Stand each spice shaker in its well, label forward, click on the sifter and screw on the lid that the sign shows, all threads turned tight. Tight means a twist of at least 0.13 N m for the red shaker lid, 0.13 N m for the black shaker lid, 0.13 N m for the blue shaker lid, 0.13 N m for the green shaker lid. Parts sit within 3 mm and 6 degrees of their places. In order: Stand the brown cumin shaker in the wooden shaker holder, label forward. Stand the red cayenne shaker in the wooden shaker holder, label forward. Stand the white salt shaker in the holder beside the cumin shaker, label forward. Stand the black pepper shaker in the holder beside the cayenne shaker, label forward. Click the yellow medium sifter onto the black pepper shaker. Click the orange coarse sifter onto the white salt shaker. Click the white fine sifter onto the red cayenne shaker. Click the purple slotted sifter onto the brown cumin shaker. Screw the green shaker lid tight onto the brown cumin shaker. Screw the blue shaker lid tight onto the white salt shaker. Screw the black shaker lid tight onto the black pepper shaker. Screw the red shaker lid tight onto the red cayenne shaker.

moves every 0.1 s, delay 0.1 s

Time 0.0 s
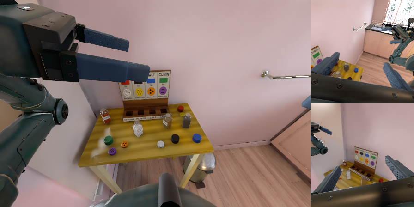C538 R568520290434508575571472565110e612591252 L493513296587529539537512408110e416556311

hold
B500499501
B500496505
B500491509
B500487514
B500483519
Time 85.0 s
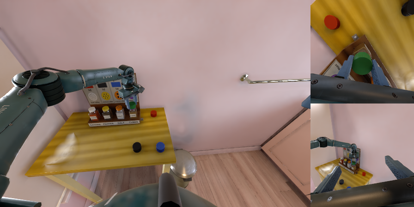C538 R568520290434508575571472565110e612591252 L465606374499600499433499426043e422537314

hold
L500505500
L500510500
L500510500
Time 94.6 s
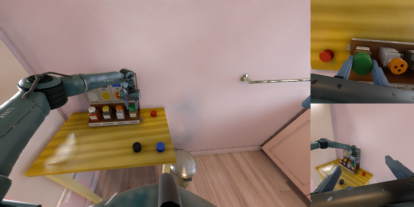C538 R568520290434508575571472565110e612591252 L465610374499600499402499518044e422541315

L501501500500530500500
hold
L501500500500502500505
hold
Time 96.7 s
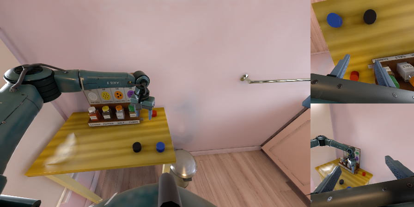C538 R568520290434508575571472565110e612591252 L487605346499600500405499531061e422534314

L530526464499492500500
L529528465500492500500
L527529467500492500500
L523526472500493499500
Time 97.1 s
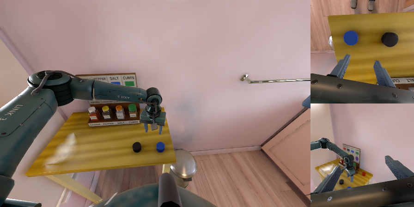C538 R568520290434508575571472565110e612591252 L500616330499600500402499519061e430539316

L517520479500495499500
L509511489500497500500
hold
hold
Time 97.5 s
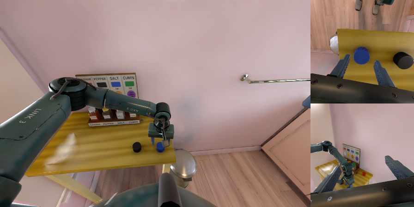C538 R568520290434508575571472565110e612591252 L507625321499600500401499511061e437544317

L500499500
L500501500
L500510500
L500521500
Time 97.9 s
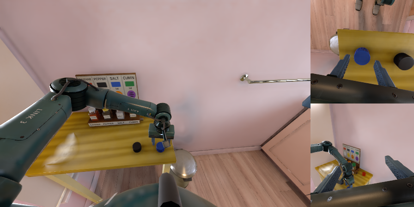C538 R568520290434508575571472565110e612591252 L507625321499600500401499511061e437544317

L500523500
L500519500
L500510500
hold
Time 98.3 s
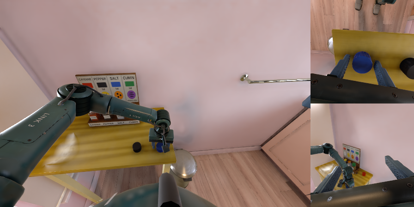C538 R568520290434508575571472565110e612591252 L507634321499600499401499511061e439549317

hold
L500500500500500500460
L500500500500500500460
L500500500500500500460
L500500500500500500460
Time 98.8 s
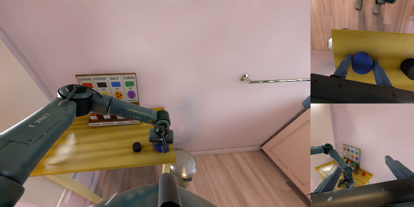C538 R568520290434508575571472565110e612591252 L507634321499600500401499511048e439550317

L500500500500500500490
L500500500500500500490
L500500500500500500490
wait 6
L497488502500499500500
L493476506500497500500
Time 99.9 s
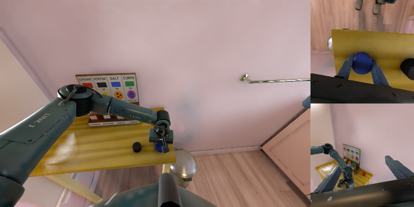C538 R568520290434508575571472565110e612591252 L507634321499600500401499511043e439550317

L483469514500493500500e481478499
L474468520500489500500
L467468526500486500500
L466471527499485500500
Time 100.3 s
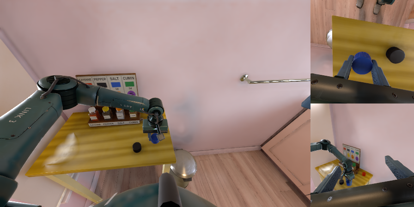C538 R568520290434508575571472565110e612591252 L499621328499600500400499498043e431542316

L465472528500485500500
L463473529500485500500
L462475530500484500500
L462478531500483500500
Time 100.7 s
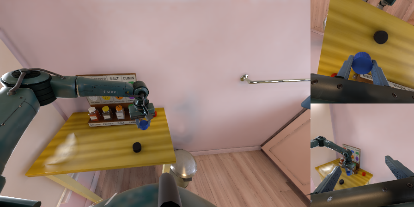C538 R568520290434508575571472565110e612591252 L484609340500600500403500475043e418536313

L461481532500483501500
L460483532500483501500
L459486532500483500500e488493493
L459490533500483500500
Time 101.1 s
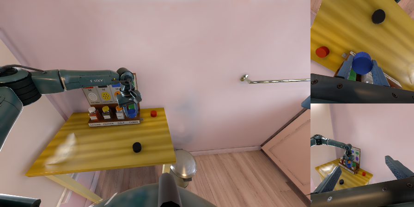C538 R568520290434508575571472565110e612591252 L465601356500600499414499449043e409532309

L459497533500482500500
L460503532501483501500
L466509527501486501500
L475511520500489500500
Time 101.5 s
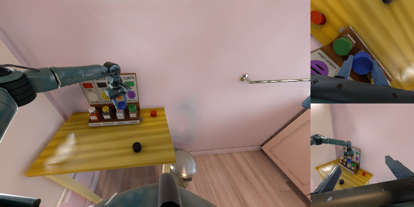C538 R568520290434508575571472565110e612591252 L450600368499600499427499431043e407533308

L487508511500494500500
hold
L500500500
hold
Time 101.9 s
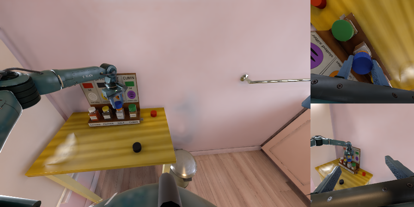C538 R568520290434508575571472565110e612591252 L445603372499600499433499426043e408536309

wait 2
L501501499
L501502499
L500504499
L499506500
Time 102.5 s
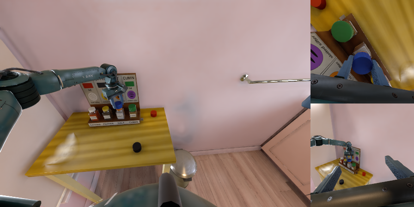C538 R568520290434508575571472565110e612591252 L445604372499600499433499426043e408536309

L500507500
hold
hold
L500500500
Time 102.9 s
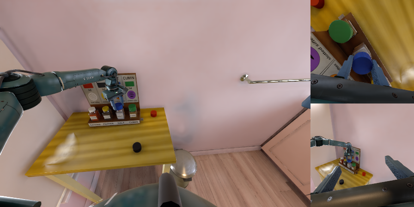C538 R568520290434508575571472565110e612591252 L445606372499600499433499426043e408537309

hold
L500501501
L500505501
L500509500
L500510500
L500507500500504500500
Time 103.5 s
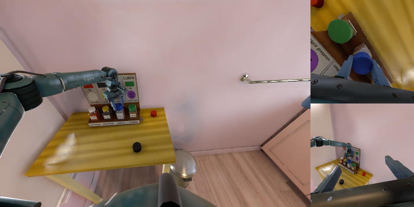C538 R568520290434508575571472565110e612591252 L445608372499600499433499426043e409538309

L500504500500523500500
L500503500500543500500
L500503500500553500500
L500503500500555500500
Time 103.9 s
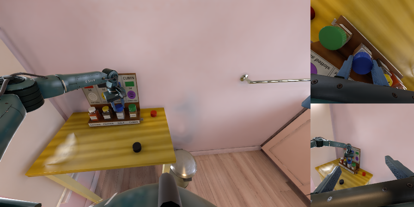C538 R568520290434508575571472565110e612591252 L445609372499600499413499451043e409539309

L500503500500556500500e500500500
L500503500500553500500
L500503500500535500500
L500503500500513500510
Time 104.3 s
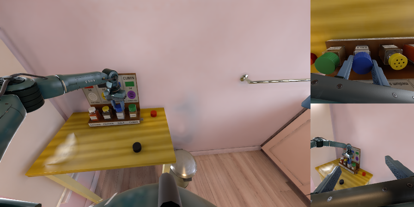C538 R568520290434508575571472565110e612591252 L445609372499600500404499528043e409540309

L500502500500482500508
L500501500500457500500
L500499500500446500500
L500499500500444500500
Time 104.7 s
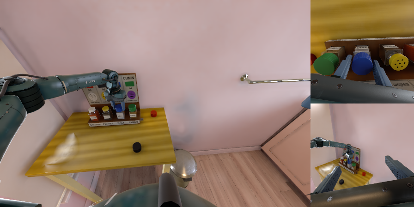C538 R568520290434508575571472565110e612591252 L445610372499600499401499510051e409540309

L500500500500443500500e500496499
L500500500500446500500
L500500500501465500500
L500500500501488500488
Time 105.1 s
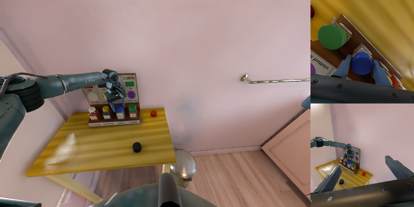C538 R568520290434508575571472565110e612591252 L445610372499600499429498429051e409539309

L500500500500519500500
L500500500499543500500
L501500500500555500500
L501500500500557500500
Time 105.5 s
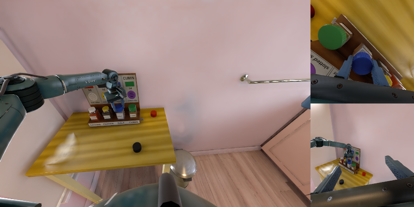C538 R568520290434508575571472565110e612591252 L445610372499600499409498459043e409540309

L500501500500556500494e500500500
L500501500500553500500
L500500499500535500500
L500500500499512500510
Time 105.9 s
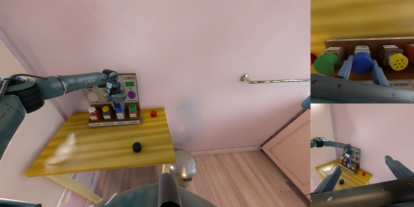C538 R568520290434508575571472565110e612591252 L445610372499600500404499529043e408540309

L500500500499482500508
L500500500500457500500
L500500500500445500500
L500500500500443500500
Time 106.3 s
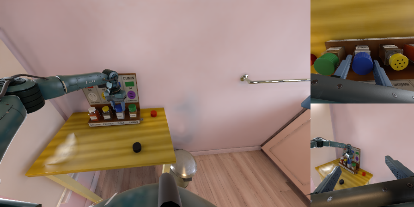C538 R568520290434508575571472565110e612591252 L445610372499600499400499500051e409540309

L500500500500443500500e501495500
L500499500501447500500
L500499500501465500500
L500500500500488500488
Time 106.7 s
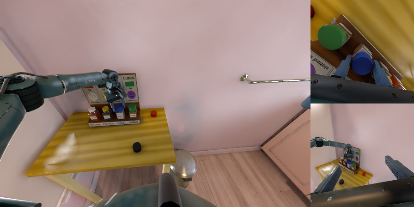C538 R568520290434508575571472565110e612591252 L445610372499600500425499434051e409539309

L500501500500519500500
L500501500500543500500
L500501500500554500500
L500501500499557500500
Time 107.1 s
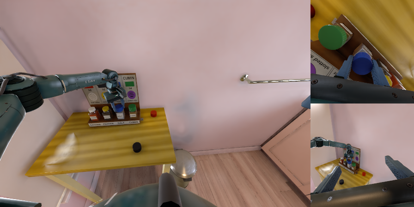C538 R568520290434508575571472565110e612591252 L445610372499600500414499449044e408539309

L500501500499557500493
L500501500500553500504
L500501500500536500500
L500501500500512500510
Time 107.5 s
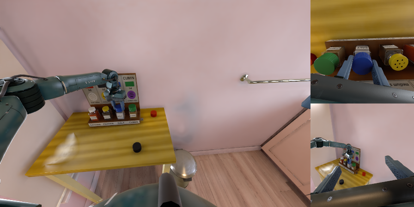C538 R568520290434508575571472565110e612591252 L445610372499600499404499529044e408541309

L500501500500481500508e501495500
L500500500500457500500
L500499500500446500500
L500499500500443500500
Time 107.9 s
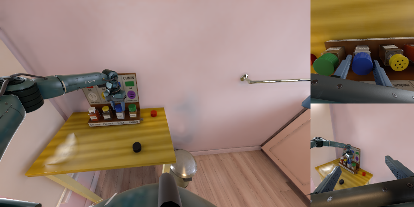C538 R568520290434508575571472565110e612591252 L445610372499600499400499500052e408539309

L500499500500443500500
L501500500500447500500
L501500500500464500500
L500500500500487500488
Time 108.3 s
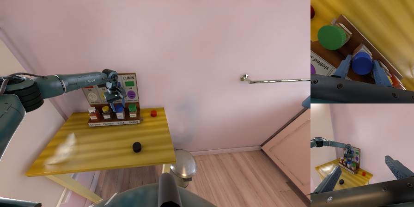C538 R568520290434508575571472565110e612591252 L445610372499600499424499435052e409539309

L500500500500519500500
L500500500500544500500
L500501500500555500500
L500501500500557500500e500500500
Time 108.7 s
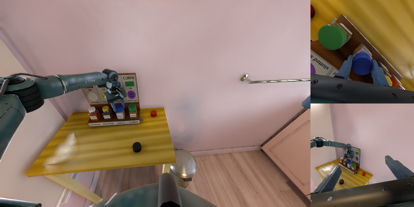C538 R568520290434508575571472565110e612591252 L445610372499600499409499459044e408540309

L500501500500556500494
L500501500500553500500
L500501500500536500500
L500500500500516500500
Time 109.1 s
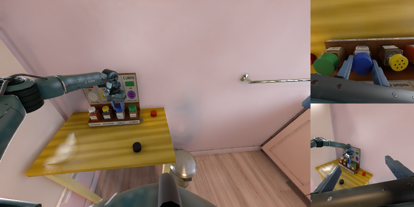C538 R568520290434508575571472565110e612591252 L445610372499600500404499528043e408540309

hold
L500500500500501500500
hold
hold
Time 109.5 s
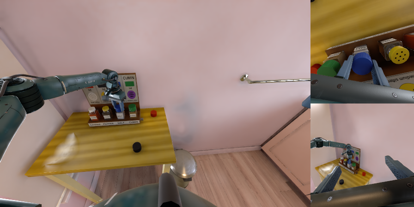C538 R568520290434508575571472565110e612591252 L445610372499600500409499542043e408540309

L500500500500498500510
L500500500500493500508
L500500501500476500500
L500500501500458499500
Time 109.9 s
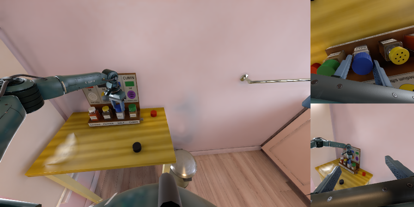C538 R568520290434508575571472565110e612591252 L445610372499600500408499538051e408540309

L500500500500448499500
L500500499500445500500e501496501
L500500500500443500500
L501499500500447500500
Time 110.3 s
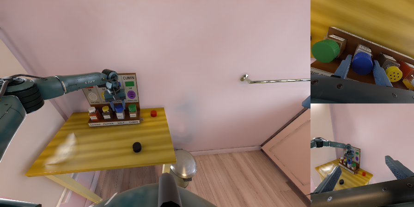C538 R568520290434508575571472565110e612591252 L445610372499600499405499469051e408540309

L500500500500465500500
L500500500500488500488
L500500500500518500500
L500500500500543500500
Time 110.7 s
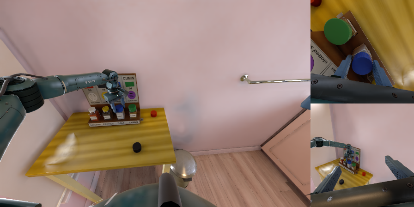C538 R568520290434508575571472565110e611591252 L445610372499600499432499426051e409539309

L500501500500555500500
L500501500500557500500e501500501
L500501500500557500494
L500501501500553500500
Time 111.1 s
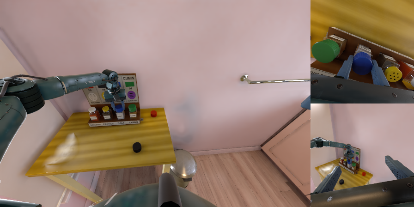C538 R568520290434508575571472565110e612591252 L445610372499600499401499489043e408540309

L500501501500535500500
L500501500500514500510
L500500500500491500508
L500500500500475500500
